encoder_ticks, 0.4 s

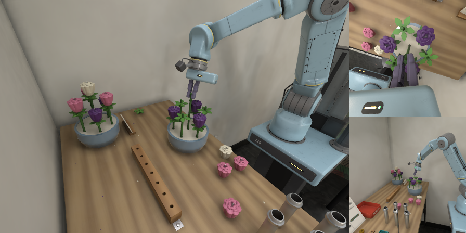R joints -11 25 -52 104 27 70 71, 525 -177 222, 32 17 -93, 49 -87 0, 7. Torso joints 503. Base. Camera 870 260 482, -45 -71 -54, -85 52 3
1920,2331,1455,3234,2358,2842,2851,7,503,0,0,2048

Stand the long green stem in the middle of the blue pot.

1924,2339,1461,3245,2376,2827,2841,6,503,0,0,2048
